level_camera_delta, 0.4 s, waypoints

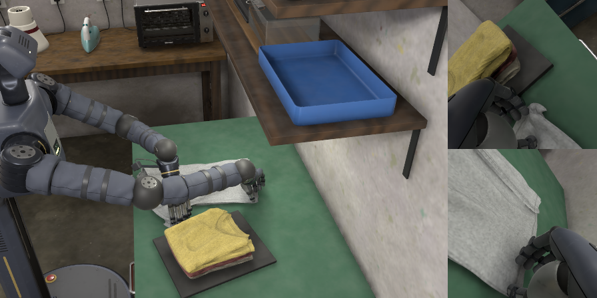R 78 1040 1251, 26 96 5, -1 -5 100, 29, tips 16 25 124, 21 69 126, 4 69 125, -13 69 122, -28 71 109. L -185 1040 1142, 0 100 0, -32 0 95, 29, tips 15 -25 124, 21 -69 126, 4 -69 125, -12 -70 122, -28 -71 109. Base. Camera 1856, -1 56 83, 100 2 0

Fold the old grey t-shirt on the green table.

R500502501500500500488t500506501i500494500m500494500r500494500l500494500 L501501502500500500490t500495501i500506500m500505500r500505500l500504500 B500500500
